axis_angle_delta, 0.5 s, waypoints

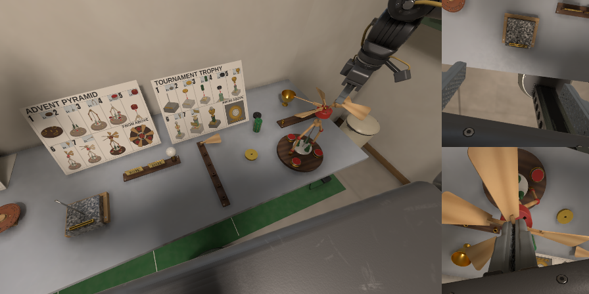R 454 -529 1098, 3 3 -100, -54 84 1, 3. L 470 422 1250, 0 0 -100, 0 -100 0, 110. Base. Head -17 54. Camera 119 -23 1491, 56 -17 -81, -30 -96 0

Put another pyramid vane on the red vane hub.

right position: 0.0 -0.3 -1.7; rotation: -0.98 0.12 0.17 0.4; gripper: 0.0
left position: 0.1 0.1 0.0
base: 0.0 0.0 -0.1
